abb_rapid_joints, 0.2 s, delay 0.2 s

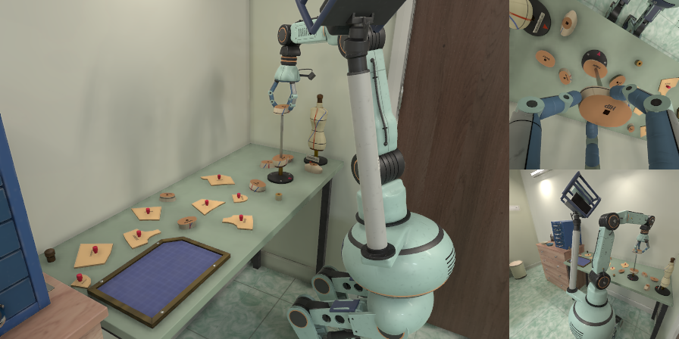R joints 27 -4 90 10 84 -116, 381 -142 298, 2 7 -100, 2 100 7, 49, tips 0 -28 144, 31 14 146, -32 14 146. Torso joints 89. Base. Camera -317 1100 631, 52 -76 -39, -83 -56 0
MoveAbsJ [26.9,-3.9,89.8,10.0,83.7,-116.2], vmax, fine, tool0;
g_MoveTo 48.7;
Set_thumb [0.0,-27.6,144.0];
Set_index [31.4,14.0,145.7];
Set_middle [-32.0,14.3,145.9];
Set_torso [88.9];
Set_base [0.0,0.0,0.0];

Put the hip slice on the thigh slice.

MoveAbsJ [26.7,-3.9,91.4,10.0,82.0,-116.3], vmax, fine, tool0;
g_MoveTo 33.9;
Set_thumb [0.0,-27.5,143.6];
Set_index [21.0,12.0,143.0];
Set_middle [-20.8,12.6,143.0];
Set_base [0.1,0.0,0.0];
